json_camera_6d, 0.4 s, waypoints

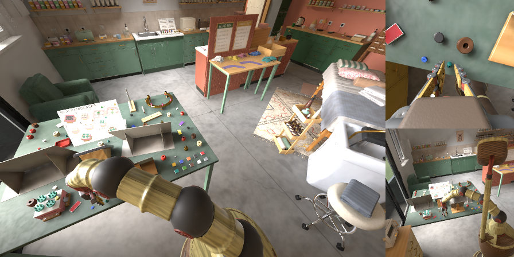R -531 422 845, -1 70 72, 75 -48 47, 27. Base. Camera 949, 1 -70 -72
{"arm": {"position": [-0.531, 0.422, 0.845], "rotation": [-0.667, -0.538, 0.516, 0.745, -0.475, 0.468], "gripper": 0.027}, "base": [0.000, 0.000, 0.000]}

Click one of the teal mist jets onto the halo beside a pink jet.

{"arm": {"position": [-0.531, 0.440, 0.862], "rotation": [-0.667, -0.539, 0.515, 0.745, -0.475, 0.469], "gripper": 0.027}, "base": [0.000, 0.000, 0.000]}
